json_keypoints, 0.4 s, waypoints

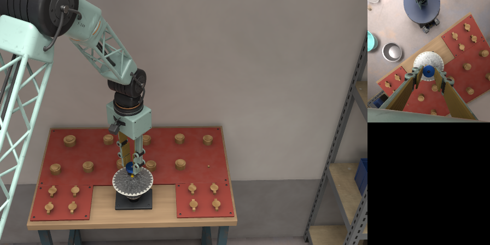R 626 -337 183, 0 0 -100, 69 72 0, 40. Base. Camera -514 -428 1343, 76 -5 -65, -4 -100 3
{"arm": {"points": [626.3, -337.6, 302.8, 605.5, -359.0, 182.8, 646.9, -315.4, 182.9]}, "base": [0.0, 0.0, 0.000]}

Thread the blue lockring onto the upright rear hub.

{"arm": {"points": [626.4, -337.8, 293.5, 608.8, -355.6, 173.5, 643.5, -319.1, 173.6]}}
